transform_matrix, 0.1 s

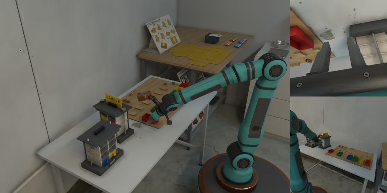R 618 34 103, 58 -22 -78, 36 93 0, 32. Base. Camera 350 1400 1045, 18 -86 -48, -98 -20 -2
matrix: -0.729 0.364 0.580 0.618 0.288 0.931 -0.224 0.034 -0.621 0.004 -0.784 0.103; gripper: 0.032
base: 0.000 0.000 0.000

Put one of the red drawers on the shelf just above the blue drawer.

matrix: -0.717 0.372 0.590 0.591 0.290 0.928 -0.234 -0.029 -0.634 0.004 -0.773 0.092
